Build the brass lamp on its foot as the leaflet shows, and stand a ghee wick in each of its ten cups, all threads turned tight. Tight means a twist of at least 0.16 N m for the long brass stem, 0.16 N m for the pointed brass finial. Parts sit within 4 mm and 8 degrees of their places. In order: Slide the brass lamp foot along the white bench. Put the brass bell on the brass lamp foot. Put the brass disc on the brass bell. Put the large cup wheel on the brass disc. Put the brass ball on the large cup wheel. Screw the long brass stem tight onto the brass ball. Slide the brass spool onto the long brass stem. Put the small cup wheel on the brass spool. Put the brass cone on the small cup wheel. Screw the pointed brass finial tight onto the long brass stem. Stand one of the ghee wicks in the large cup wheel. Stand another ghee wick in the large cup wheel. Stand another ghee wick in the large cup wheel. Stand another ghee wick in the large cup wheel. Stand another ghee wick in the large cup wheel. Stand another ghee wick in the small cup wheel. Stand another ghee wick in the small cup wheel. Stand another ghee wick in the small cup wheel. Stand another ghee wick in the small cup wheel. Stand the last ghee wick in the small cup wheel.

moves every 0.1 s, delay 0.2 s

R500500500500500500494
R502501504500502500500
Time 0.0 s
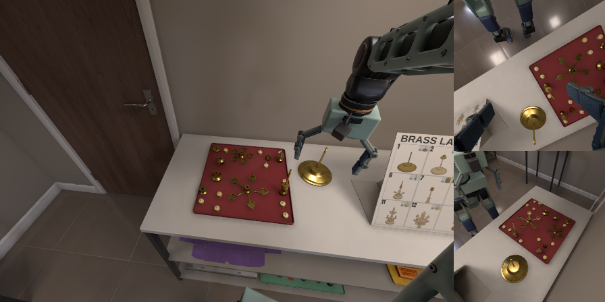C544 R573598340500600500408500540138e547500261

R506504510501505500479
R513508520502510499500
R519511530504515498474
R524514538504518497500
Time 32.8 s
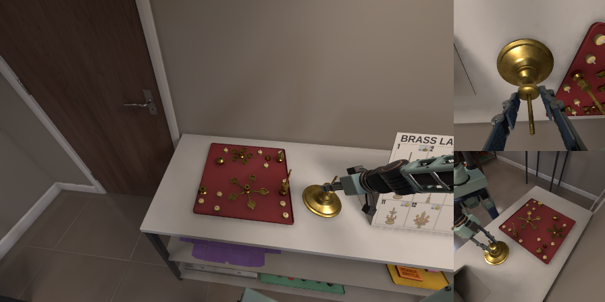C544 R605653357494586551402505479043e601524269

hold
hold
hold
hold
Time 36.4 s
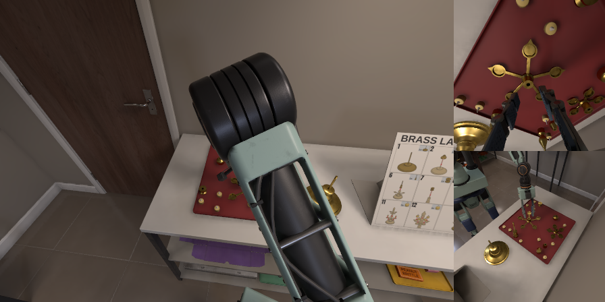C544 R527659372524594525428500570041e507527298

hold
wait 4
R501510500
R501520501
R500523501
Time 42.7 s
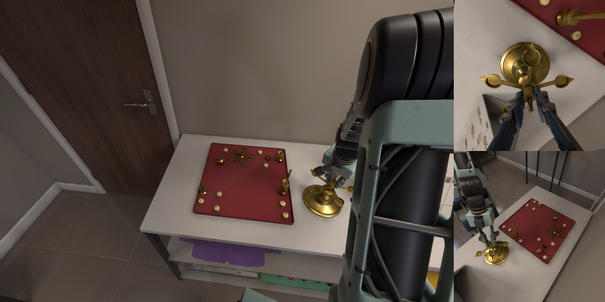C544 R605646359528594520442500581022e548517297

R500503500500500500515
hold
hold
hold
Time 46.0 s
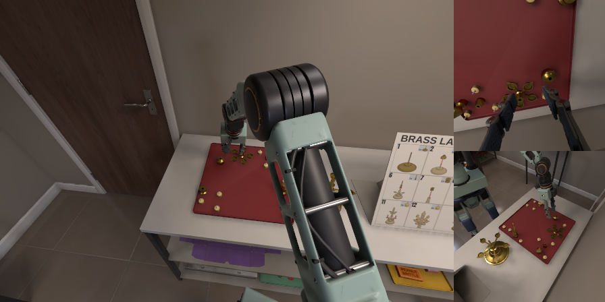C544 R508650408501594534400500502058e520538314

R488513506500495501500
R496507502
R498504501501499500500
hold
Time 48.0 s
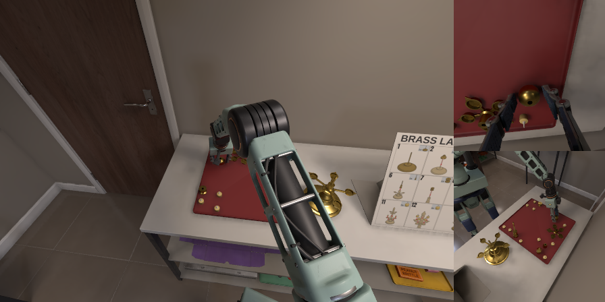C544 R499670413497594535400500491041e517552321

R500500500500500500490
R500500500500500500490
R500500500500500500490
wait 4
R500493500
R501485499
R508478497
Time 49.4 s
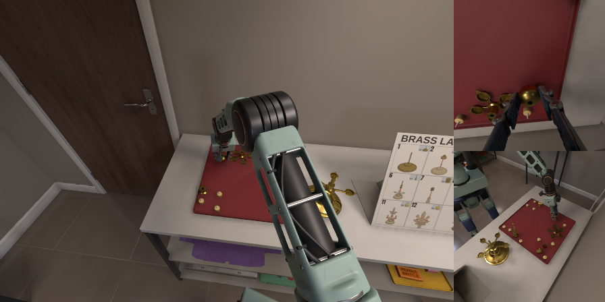C544 R506660410498594535400500493040e522542317

R547478482499503499500
R547479483499503499500
R548480483499503500500
R549480482
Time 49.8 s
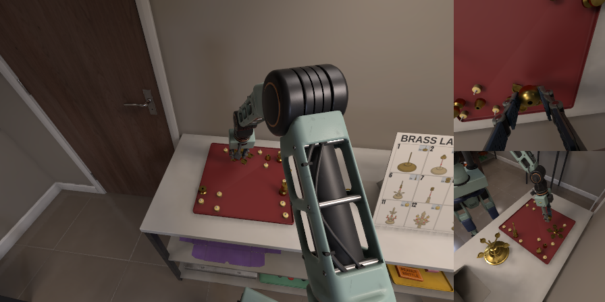C544 R524651403499594535400500497040e534529310

R549480482500502500500
R549481482500503500500
R549482481499503500500e520484482
R548482481499503500500e519486481
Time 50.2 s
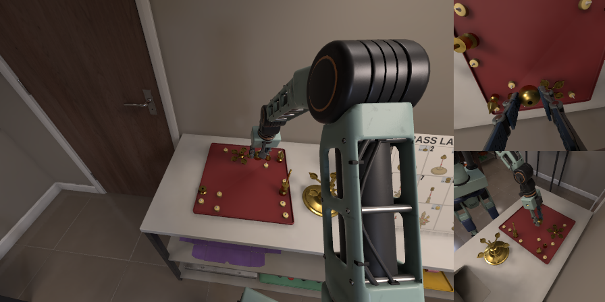C544 R545643395500594535400500501040e546521302

R548482480500503499500
R549482479500503499500
R549483478500503500500
R547484478500503500500
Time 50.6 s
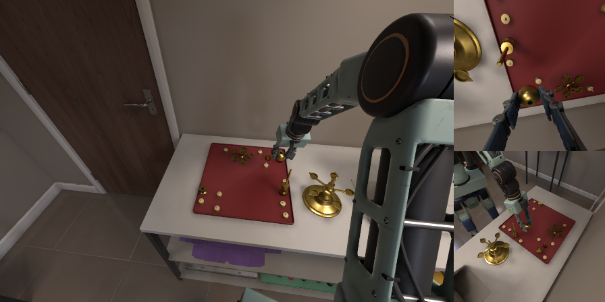C544 R567635386502594535400500505040e555514293

R547484476500503500500
R545486473499503500500
R545487471499503500500
R541490469500503500500
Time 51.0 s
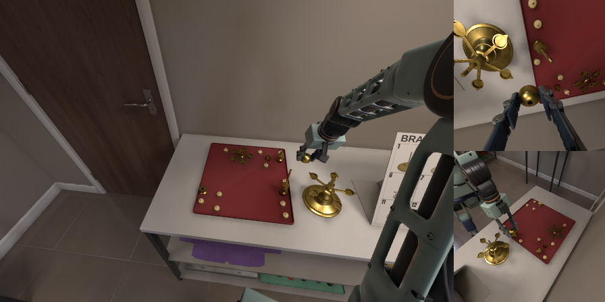C544 R587629375503594535400500509040e563510284

R535493469
R523497475500502499500
R512499484
R505500492
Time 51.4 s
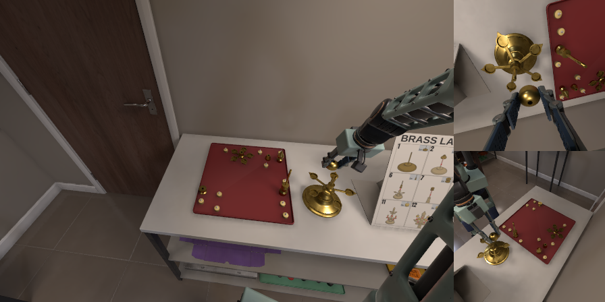C544 R603625362504594535401499513040e566508276

R503499496
hold
hold
hold
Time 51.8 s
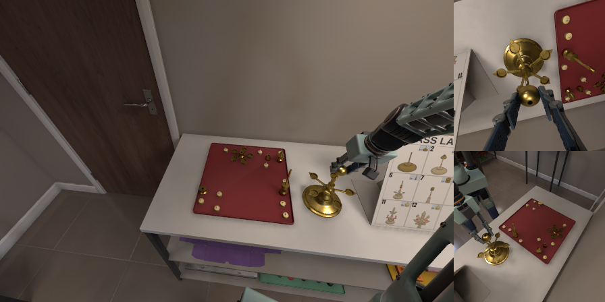C544 R606625358505594534401500514040e567507274

R500502500
R500505500
R500507500
R499506499
R499507499
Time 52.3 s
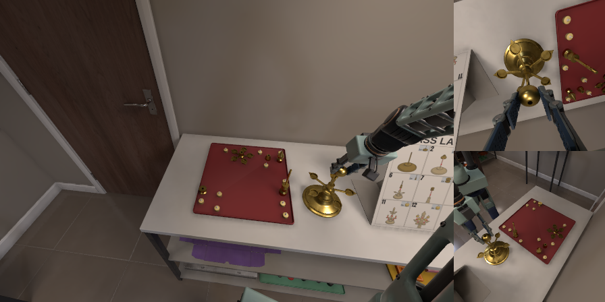C544 R606627358505594534401500514040e567508275

R500508500
R500510500
R500513500
R500518500
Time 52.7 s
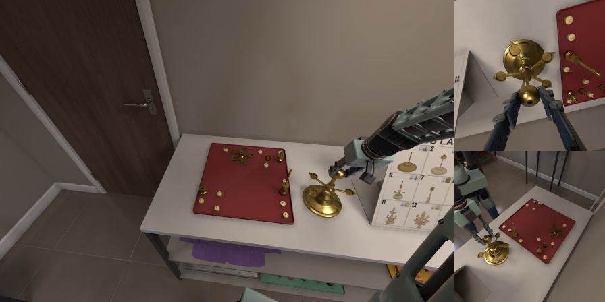C544 R605631358505594534401500514040e569509277

R500522499
R500518499
R500512499
R500506500
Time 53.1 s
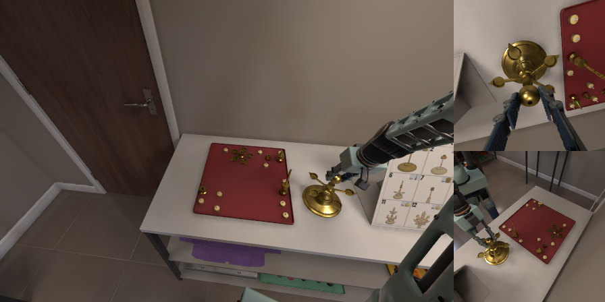C544 R605640358505594534401500514040e573512281

R500503500500500500514
hold
hold
hold
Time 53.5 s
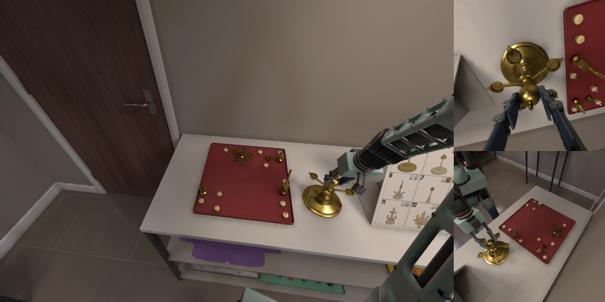C544 R606642358505594534401500514046e574513282

hold
hold
R500492500
R500483500
R500474500
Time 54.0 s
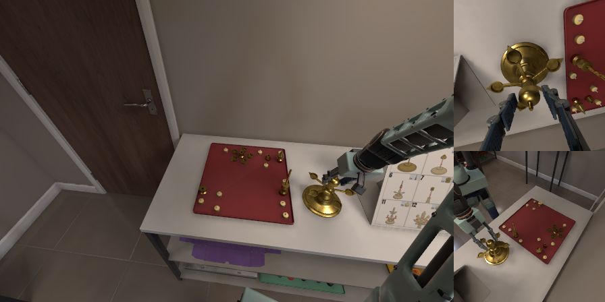C544 R605642358505594534401500514054e573512281

R499470500499499500500
R497473500498495500500
R493481501497490500497
R483489503495482500500
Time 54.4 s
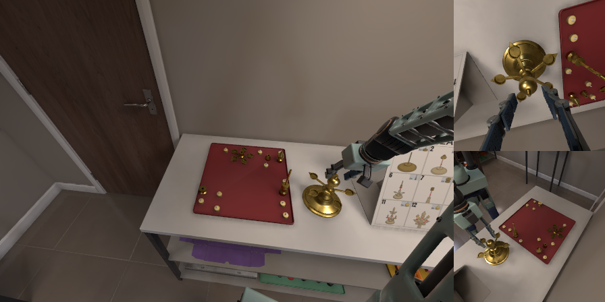C544 R605630358505594534401501512054e568508276

R470494504492475500497
R463501505491471499500
R460507506491468498500
R462513506492468496500
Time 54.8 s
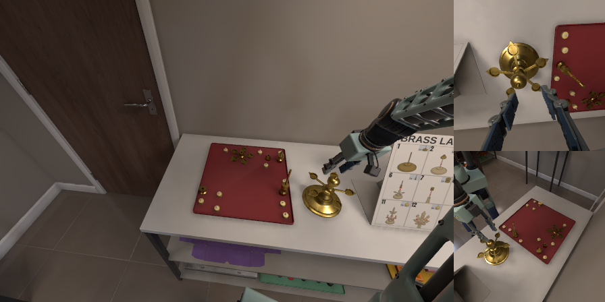C544 R594626360495597523403501476051e568509278

R464517508492468495496
R467522508492469495500
R472525508493470494500
R478525508495474494500
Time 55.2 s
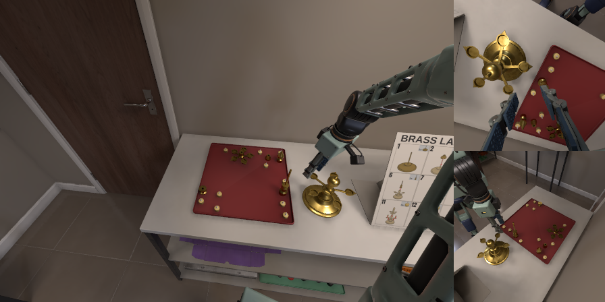C544 R580632363494599509422501438047e567514288

R483523507497479495500
R487522506499488498500
R488523507
R490519506500500500500
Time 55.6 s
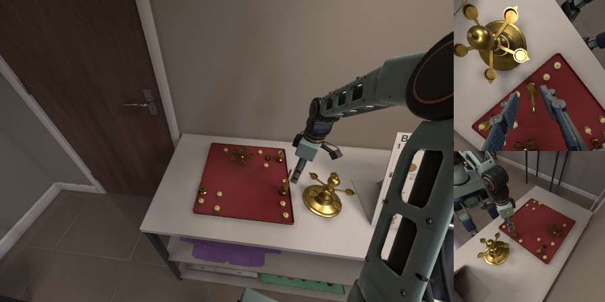C544 R571642366500600500449500414047e566520298

R493513504
R496508502
R498505501
hold
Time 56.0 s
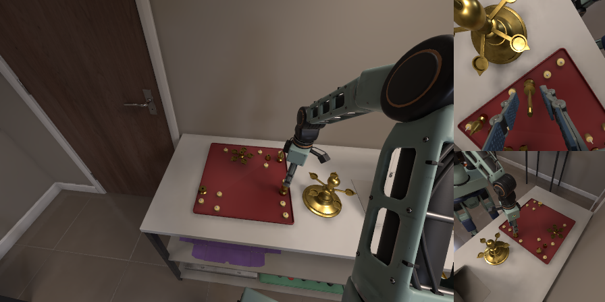C544 R567650369500600500450500413047e565524302

hold
hold
R500507500
R500516500
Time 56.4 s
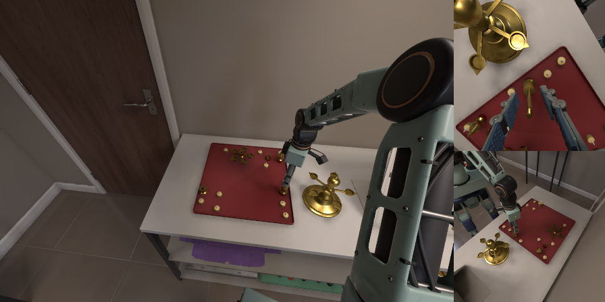C544 R567651369500600500450500413047e565524303

R500523500
R500524500
R500522499
R500517500
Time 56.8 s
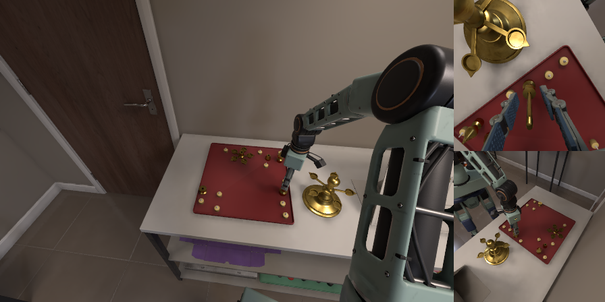C544 R567658369500600500450500413047e566528307

R500509500
R500503500
hold
R500500500
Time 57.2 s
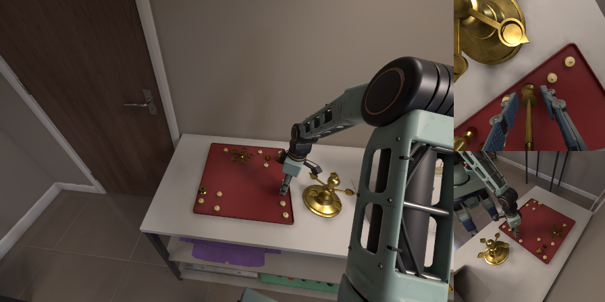C544 R567664369500600500450500414047e566531309

R500500500500500500460
R500500500500500500460
R500500500500500500460
R500500500500500500465
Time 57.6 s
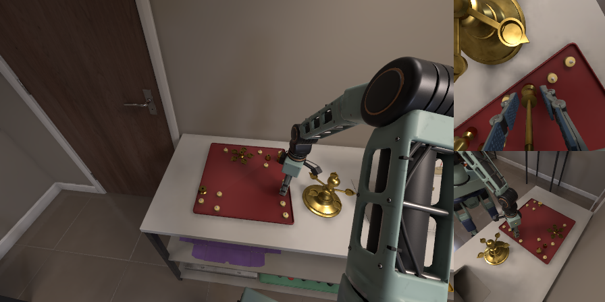C544 R567664369500600500450500414040e566531309

hold
hold
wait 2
R500491500
R500481500
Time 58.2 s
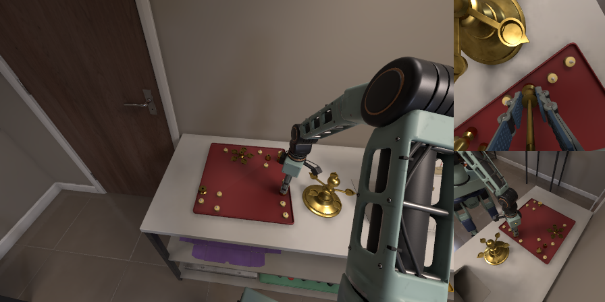C544 R567664369500600500450500414027e566531309

R500467501
R500459500
R501463500500498500500
R503471500500494500500
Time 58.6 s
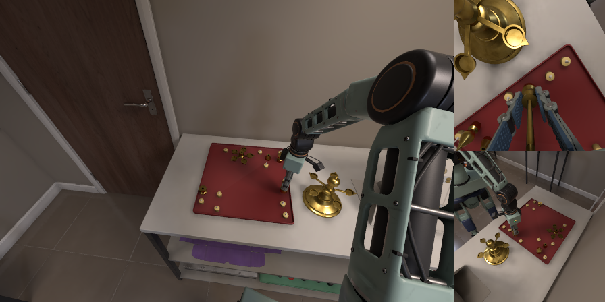C544 R567654369500600500450500414027e565525303

R510473498500486500500
R518471496500478500500
R528467493500472500500
R535466492500468500500
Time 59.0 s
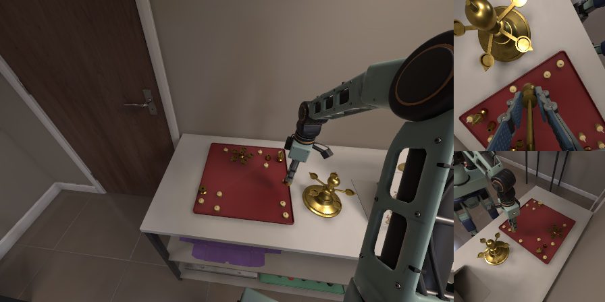C544 R570641368500600500464500407027e567519296

R539467492500466500500
R541468491500465500500
R540471491500466500500
R541473491500466500500
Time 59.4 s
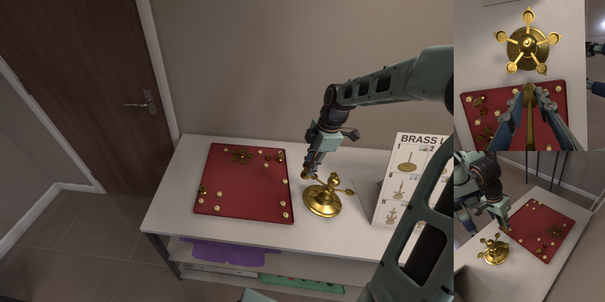C544 R585627364500600500512500401027e575516287

R538480491500470500500
R531489492500476499500
R519498496500483499500
R509503499500490500500
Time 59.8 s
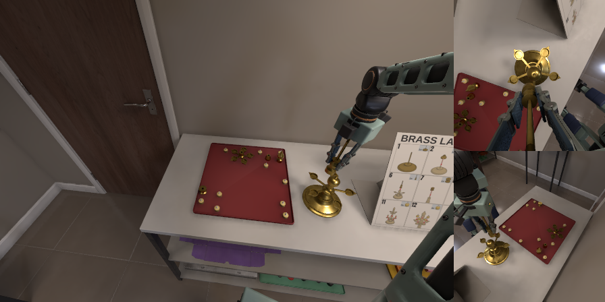C544 R601617360500600500555500417027e581516281

R503505500500495500500
R502503499500497500500
hold
hold
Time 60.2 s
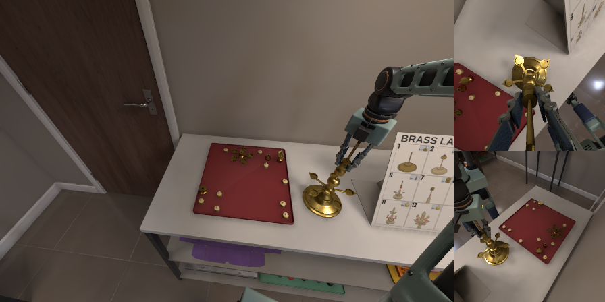C544 R605619359500600500567500425027e584517281

hold
R500503501
R501506502499500499500
R501508501
R499507500
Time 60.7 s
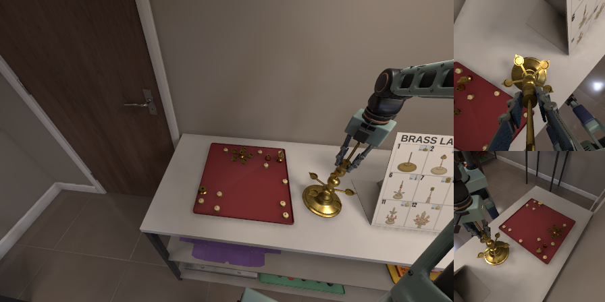C544 R606620359500600500567500426027e584518282

R499507499
R500506500
R500505501
R500504500
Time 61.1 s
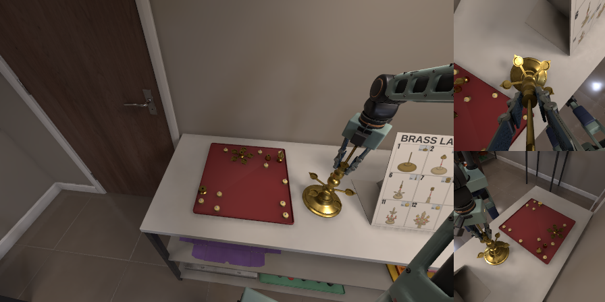C544 R606624359501600499567499426027e585519283

R500503500
R500502499
hold
hold
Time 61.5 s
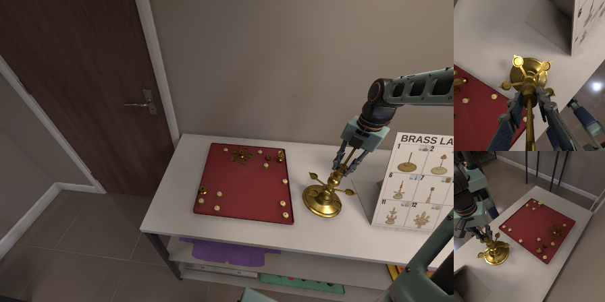C544 R606625359501600499567499426027e585519284

R501501500500524500500
R501501500500548500500
R501501500500557500500
R501501500500557500500
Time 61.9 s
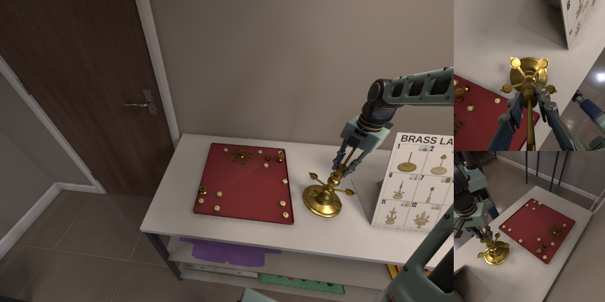C544 R606625359500600499538499408027e583519285

R501501499500557500500
R501501499500558500500
R501501499500558499500
R501501499500558499500
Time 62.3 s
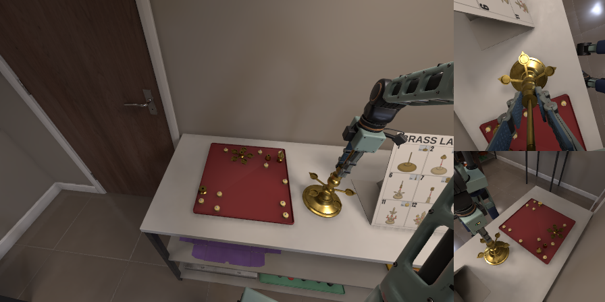C544 R606625359499600500455499411027e578517287

R501501499500557500500
R501501499500557500500
R501501499500556500500
R501501499499558500500
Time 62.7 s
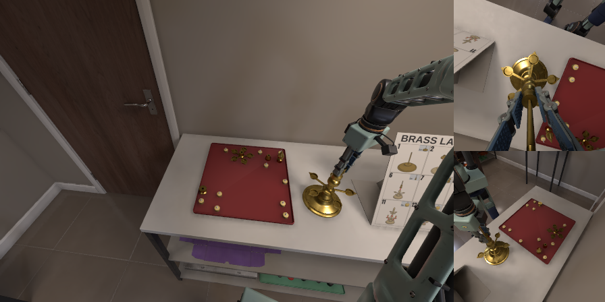C544 R606626359499600501401499487027e573516289

R501501499499558500500
R501501499499556500500
R501501499500557500500
R500501499500558500500
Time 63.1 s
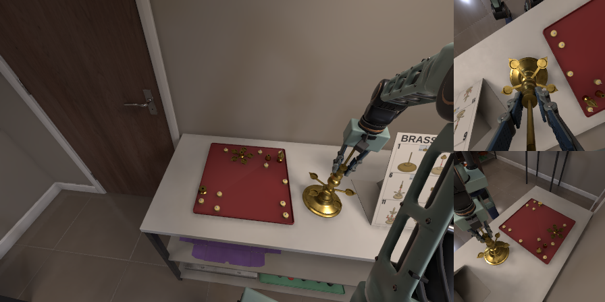C544 R606626359499600501418499558027e567516291

R500501499500557500500
R500501499499556500500
R500501499499557500500
R500501499499558500500
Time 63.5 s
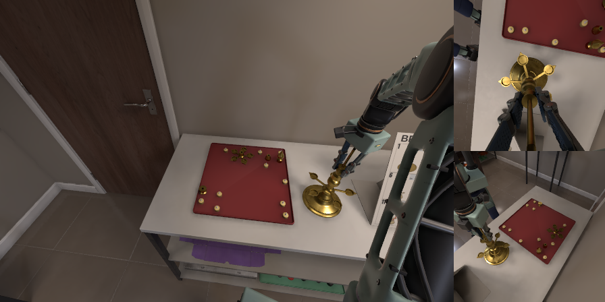C544 R605626359500600501490499600027e562516294

R500501499499557500500
R500501499499556500500
R500501500499557500500
R500501500499557500500
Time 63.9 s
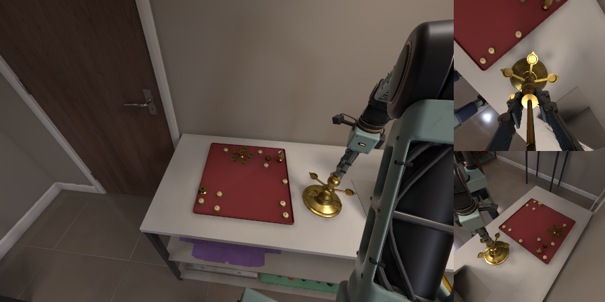C544 R605626359501600501570499572027e556517297

R500500500499556500500
R500500500500552500500
R500500500500532500500
R500500500500512500500
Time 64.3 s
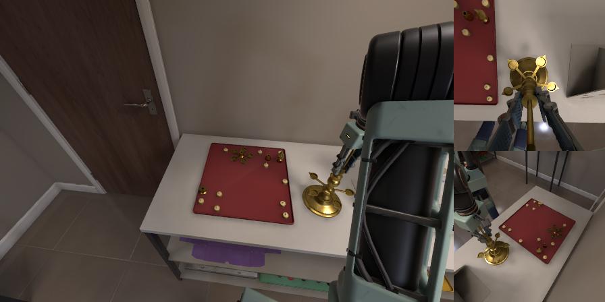C544 R605626359501600500600499496027e551519301

hold
hold
R500501500500500500513
hold
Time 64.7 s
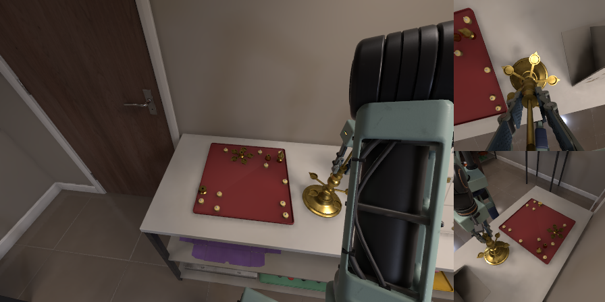C544 R605626360501600500599499486027e550520301

hold
hold
R500500500500496500500
R500500499500477501500
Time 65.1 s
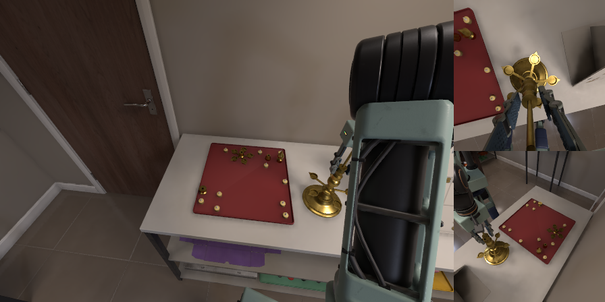C544 R605626360501600500599499486040e550520301

R500500499500457501500
R501499499500448500500
R500499500500446500500
R500499500500446500500
